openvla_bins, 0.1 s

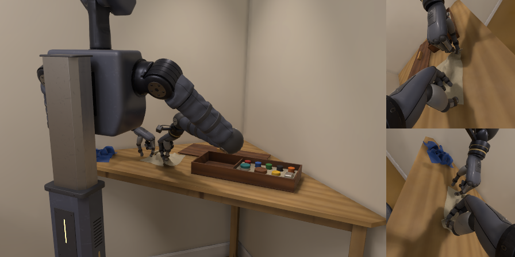R -130 138 1563, -1 97 23, -63 -19 75, 0, tips 14 40 123, 17 55 124, 7 45 63, -10 43 56, -22 42 51. L -229 126 1661, -1 97 23, -98 -5 17, 18, tips 15 -24 124, 15 -70 125, 6 -43 74, -10 -40 66, -22 -39 59. Base. Camera 550, 1 -97 -24

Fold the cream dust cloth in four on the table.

127 129 129 128 128 128 0 128 128 128 128 128 128 128 128 128 128 128 128 128 128 128 128 130 129 128 128 128 47 128 128 128 128 128 128 128 128 128 128 128 128 128 128 128 128 128 128
